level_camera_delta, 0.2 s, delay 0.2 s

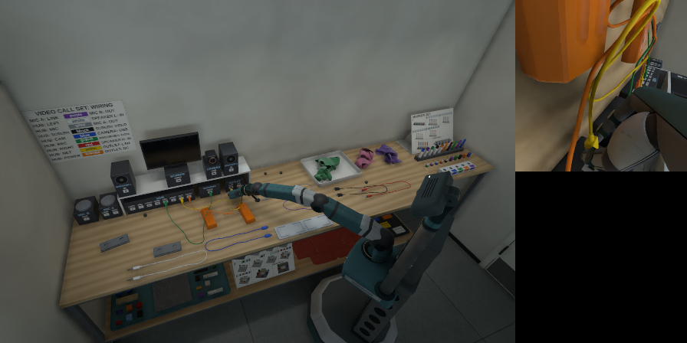R -118 1242 1229, -28 54 79, -90 15 -42, 5, tips 16 31 125, 16 56 126, 7 45 63. Base. Camera 1282, 2 66 75, 100 -3 0

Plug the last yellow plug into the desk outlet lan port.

R498499506500500500495t501510497i501491497m500500500 B500500500
